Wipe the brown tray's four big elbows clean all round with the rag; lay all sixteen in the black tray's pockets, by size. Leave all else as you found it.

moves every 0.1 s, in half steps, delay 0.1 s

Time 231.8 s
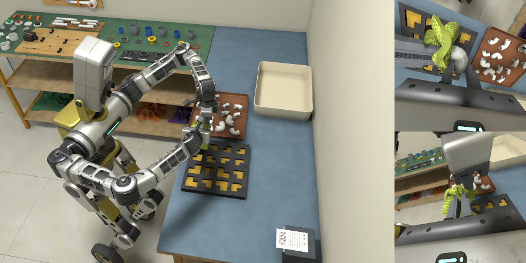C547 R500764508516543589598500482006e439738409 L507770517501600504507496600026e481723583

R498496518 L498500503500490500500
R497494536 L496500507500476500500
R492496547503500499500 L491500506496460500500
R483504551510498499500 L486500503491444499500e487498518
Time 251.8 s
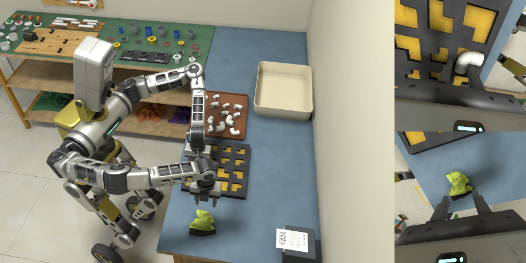C547 R505787426500600500598500482055e435723409 L497813491500600500402500518034e493733559

R493492493e493486496 L500488500
R482482487 L501474503500500500508
R466466475 L499454513500502500500
R456456468 L500442531500506500500
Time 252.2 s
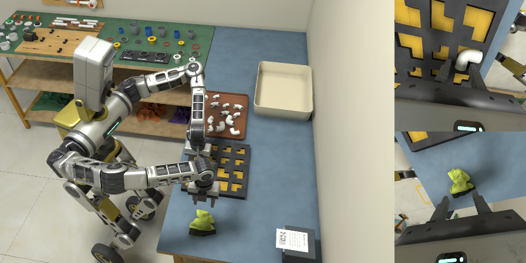C547 R501783423500600500598500482055e431719406 L497808492500600500402500519042e492731561

R461460471 L502456565500512500500
R474474481 L505482599500518500500
R488488493 L506498616500520500500e452514609
L505500618502520501500e442520610
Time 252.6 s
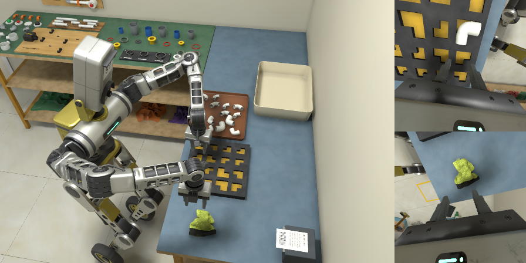C547 R495777419500600500598500482055e425715401 L498802511501600499405501530042e485731581

L503500617502520501500e433532604
L503502617502520501500e426540598
L503502617502520501500
L505500618502520501500
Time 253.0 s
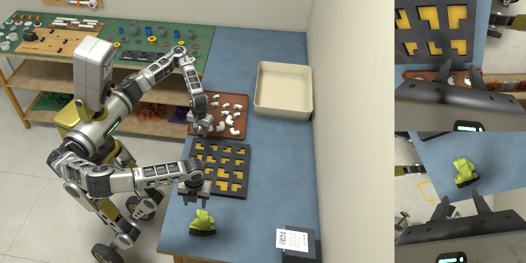C547 R495777419500600500598500482055e425715401 L498802536500600499410500544042e469739602

L505500618500520500500
L505500618501520498500
L505500618503520499500e416556537
L506500619502520501500e425554526
